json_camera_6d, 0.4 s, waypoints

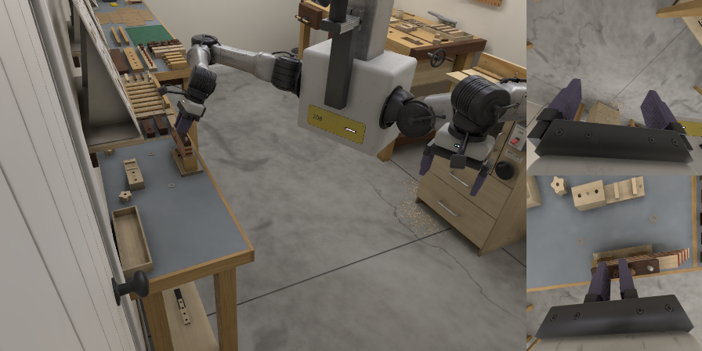R -271 -162 1292, -45 82 36, -41 -54 73, 17. L 390 3 810, -2 81 59, -76 -40 52, 94. Base. Camera 784, 2 -81 -59
{"right": {"position": [-0.271, -0.162, 1.292], "rotation": [-0.795, -0.184, -0.578, -0.408, -0.542, 0.735], "gripper": 0.017}, "left": {"position": [0.390, 0.003, 0.810], "rotation": [-0.650, 0.433, -0.624, -0.760, -0.396, 0.516], "gripper": 0.094}, "base": [0.000, 0.000, 0.000]}

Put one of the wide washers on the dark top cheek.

{"right": {"position": [-0.277, -0.177, 1.283], "rotation": [-0.833, -0.190, -0.519, -0.344, -0.556, 0.756], "gripper": 0.032}, "left": {"position": [0.390, 0.003, 0.810], "rotation": [-0.650, 0.433, -0.624, -0.760, -0.396, 0.516], "gripper": 0.094}, "base": [0.000, 0.000, 0.000]}
